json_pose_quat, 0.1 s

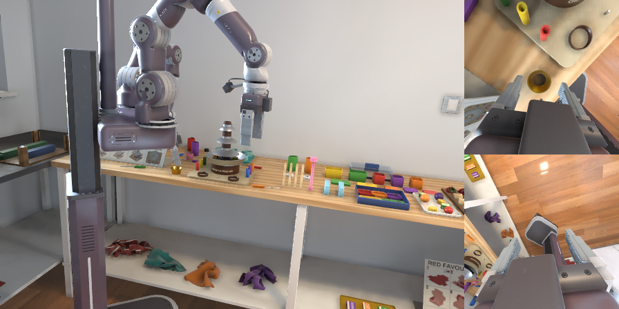R 277 -408 1136, 0 0 -100, -71 -70 0, 94. L 277 317 868, 26 -5 -97, -18 -98 0, 76. Base. Camera -193 -1256 1337, 42 87 -25, 90 -42 6
{"right": {"position": [0.277, -0.408, 1.136], "rotation": [0.002, -0.922, 0.388, 0.001], "gripper": 0.094}, "left": {"position": [0.277, 0.317, 0.868], "rotation": [0.015, 0.987, -0.091, 0.131], "gripper": 0.076}, "base": [0.000, 0.000, 0.000]}

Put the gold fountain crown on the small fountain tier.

{"right": {"rotation": [0.002, -0.922, 0.388, 0.000]}, "left": {"position": [0.277, 0.317, 0.865], "rotation": [0.013, 0.987, -0.090, 0.130]}}
